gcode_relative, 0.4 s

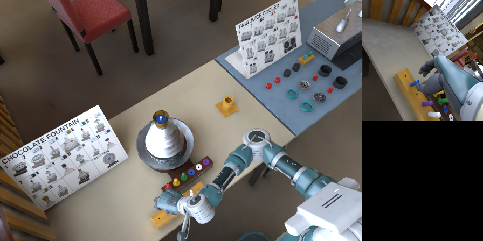R 426 219 121, 13 6 -99, 86 49 14, 27, tips 15 26 125, 23 68 126, 6 68 126, -10 41 66, -21 39 60. Base. Camera 161 302 1222, 43 -28 -86, -59 -81 -3

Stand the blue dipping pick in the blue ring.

G91 G1 X0.7 Y-0.5 Z-14.5 A0.0 B0.0 C0.0 S27.1
